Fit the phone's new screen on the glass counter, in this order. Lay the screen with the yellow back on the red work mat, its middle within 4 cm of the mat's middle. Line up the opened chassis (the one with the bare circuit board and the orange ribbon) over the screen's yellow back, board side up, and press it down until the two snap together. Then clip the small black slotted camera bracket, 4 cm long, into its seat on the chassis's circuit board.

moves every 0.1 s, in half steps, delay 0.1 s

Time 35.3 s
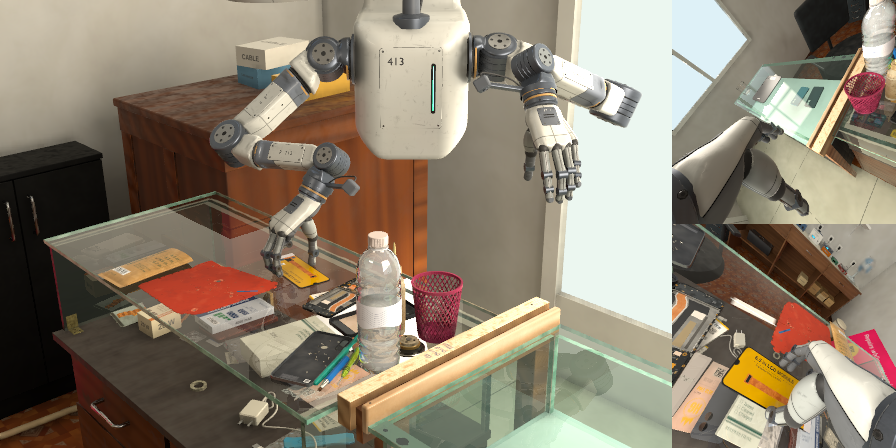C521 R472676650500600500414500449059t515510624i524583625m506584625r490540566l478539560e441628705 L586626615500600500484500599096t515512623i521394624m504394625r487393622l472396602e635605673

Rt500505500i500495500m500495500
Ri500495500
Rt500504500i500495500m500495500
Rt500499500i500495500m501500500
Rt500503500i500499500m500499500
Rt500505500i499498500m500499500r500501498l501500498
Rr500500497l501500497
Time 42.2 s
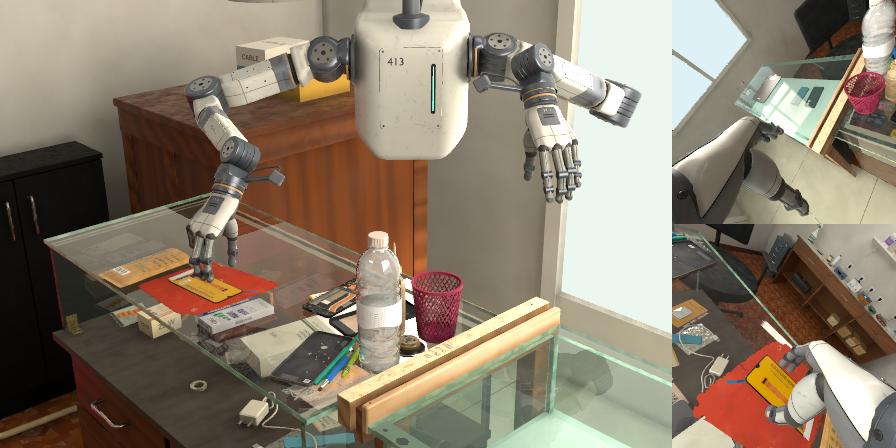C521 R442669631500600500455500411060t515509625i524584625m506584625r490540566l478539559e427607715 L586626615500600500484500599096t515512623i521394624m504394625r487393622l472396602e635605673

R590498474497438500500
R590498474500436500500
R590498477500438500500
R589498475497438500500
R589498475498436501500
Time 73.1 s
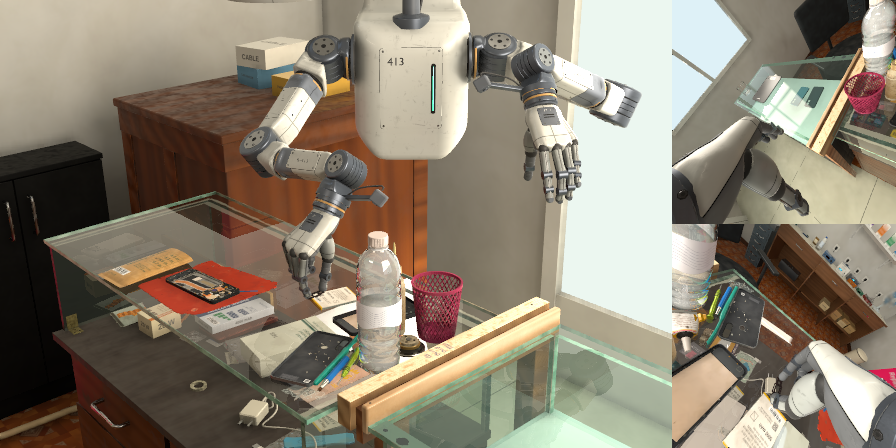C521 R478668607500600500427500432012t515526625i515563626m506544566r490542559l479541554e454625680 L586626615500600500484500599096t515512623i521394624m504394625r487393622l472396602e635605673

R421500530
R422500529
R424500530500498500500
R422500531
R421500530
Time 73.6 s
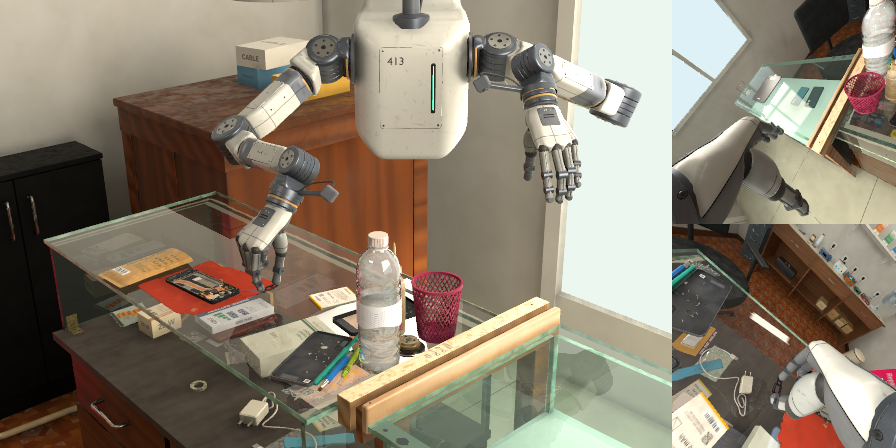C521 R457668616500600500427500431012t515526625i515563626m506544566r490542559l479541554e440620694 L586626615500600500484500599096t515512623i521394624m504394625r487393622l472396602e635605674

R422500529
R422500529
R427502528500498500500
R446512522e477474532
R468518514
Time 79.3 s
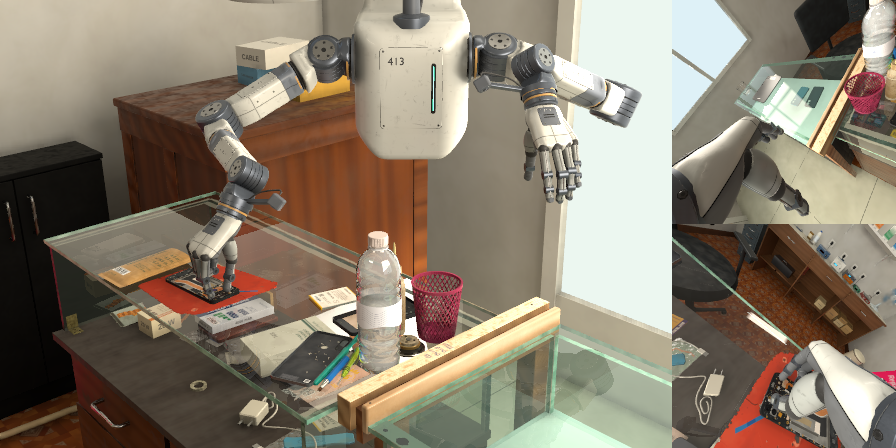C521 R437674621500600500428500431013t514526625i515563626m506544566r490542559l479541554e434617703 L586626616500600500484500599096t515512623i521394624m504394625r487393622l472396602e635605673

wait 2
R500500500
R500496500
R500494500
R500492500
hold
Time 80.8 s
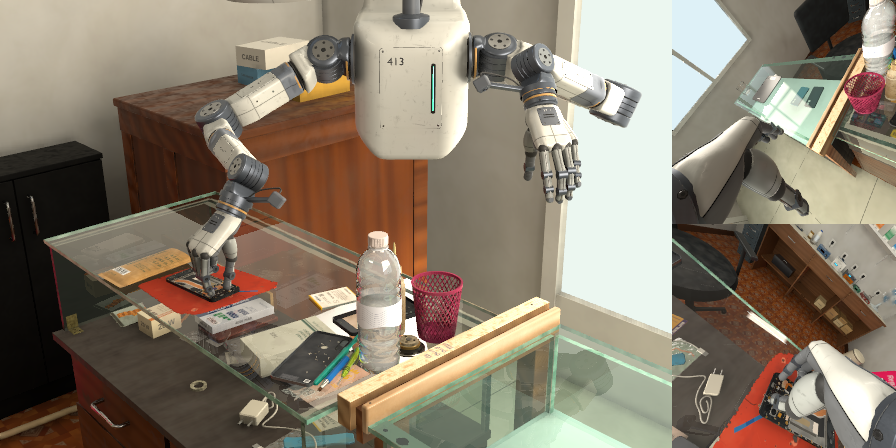C521 R437673621500600500428500431013t514526625i515563626m506544566r490542559l479541554e434617703 L586626615500600500484500599096t515512623i521394624m504394625r487393622l472396602e635605673

hold
hold
R500498500i501492498
Rt501502499i501500499m500500502r500500501l500500501
R500496500t501489500i500514500m500500505r500500502l501498503
R500494500t501481500i500524500r500497504l500499503
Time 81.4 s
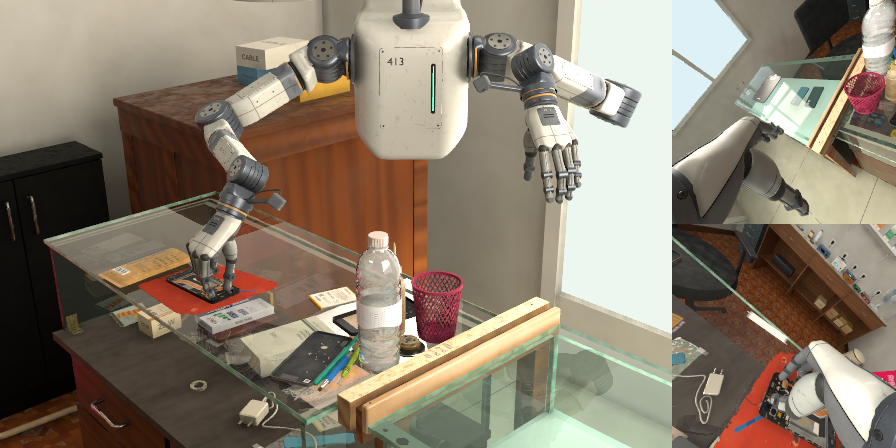C521 R437674621500600500428500431015t515525625i516565626m506544568r490542560l479540555e434617703 L586626615500600500484500599096t515512623i521394624m504394625r487393622l472396602e635605673

R500490500t500481500i499523500r500497504
R500486500m500500504r500498503l500500502
R498470501r500500502
R494452505l500500502
R481442518t500499500r500501501
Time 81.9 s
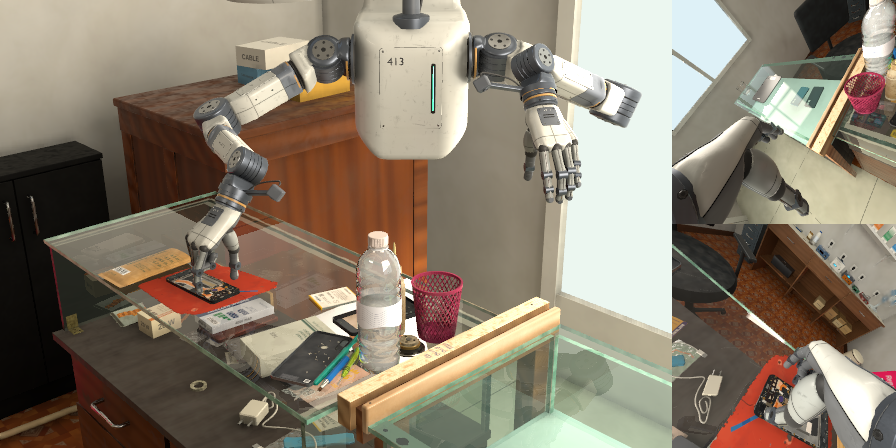C521 R437667621500600500428500431045t515506625i515588626m506544574r490539565l479539558e432614703 L586626615500600500484500599096t515512623i521394624m504394625r487393622l472396602e635605673

R466442534l500500501
R455442546r500501501
R451444551500500500500
R458452546
R470466533
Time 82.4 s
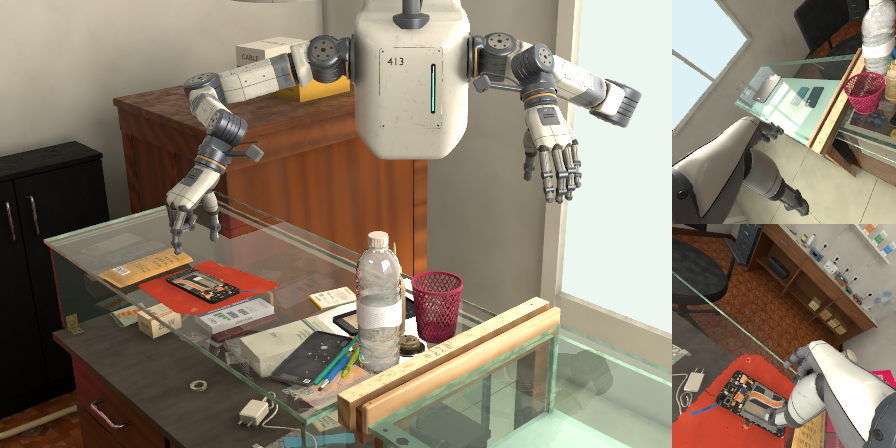C521 R426651633500600500428500431046t515505625i515588626m506544574r490540566l478539559e425600716 L586626615500600500484500599096t515512623i521394624m504394625r487393622l472396602e635605673

R484482516
hold
hold
hold
hold
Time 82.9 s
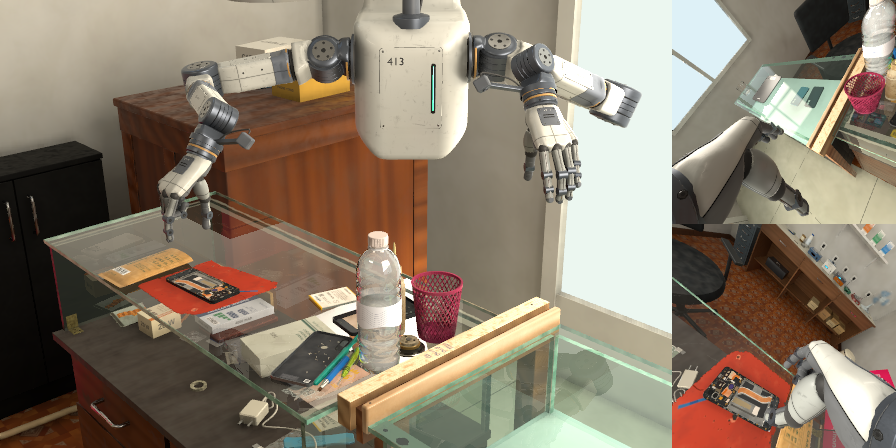C521 R424649635500600500428500431046t515505625i515588626m506544574r490540566l478539559e425598719 L586626615500600500484500599096t515512623i521394624m504394625r487393622l472396602e635605673

hold
hold
hold
hold
hold
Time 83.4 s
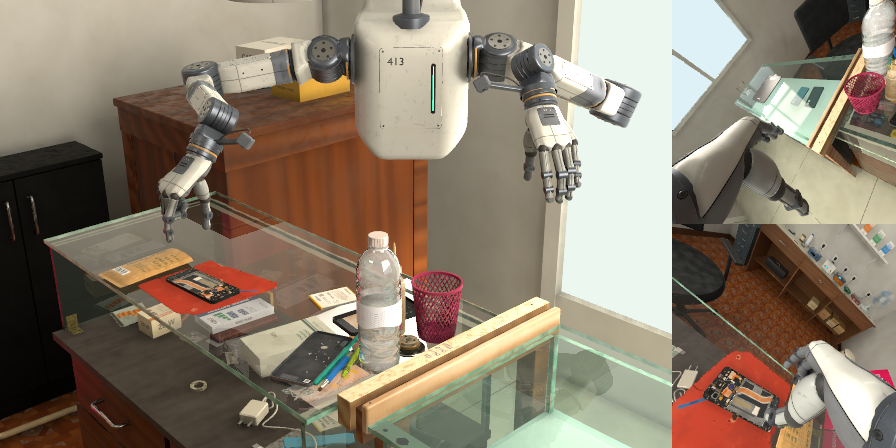C521 R424649635500600500428500431046t515505625i515588626m506544574r490540566l478539559e425598719 L586626615500600500484500599096t515512623i521394624m504394625r487393622l472396602e635605673

done
